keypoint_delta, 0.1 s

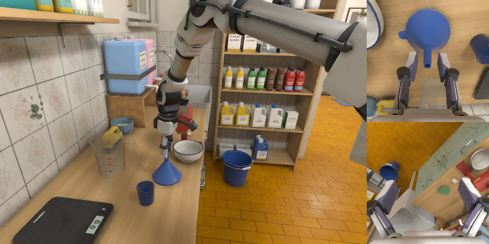R 370 75 934, 0 100 0, -79 0 -61, 96. L -58 420 694, -7 100 2, -29 0 -96, 34. Camera 537, 1 40 92, 100 -1 0

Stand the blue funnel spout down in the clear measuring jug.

R500500500 L500500500508499525492500475
